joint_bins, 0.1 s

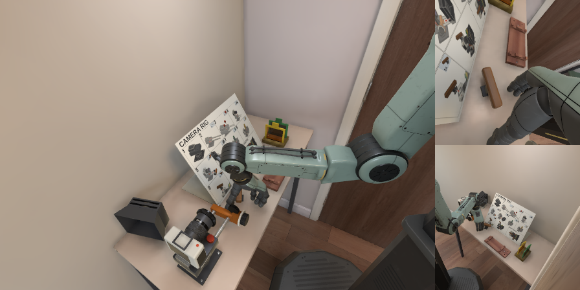R joints -80 6 88 -11 -107 139, 194 393 60, -16 30 -94, 46 -82 -34, 106, tips 22 -4 150, 27 121 150, 5 120 150, -16 121 146. Torso joints 815. Base. Camera -256 440 704, 78 3 -63, -4 -99 -10

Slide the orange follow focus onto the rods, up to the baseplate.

123 131 124 129 128 134 246 127 127 127 128 128 128 128 128 128 128 128 128 128 128 128 128
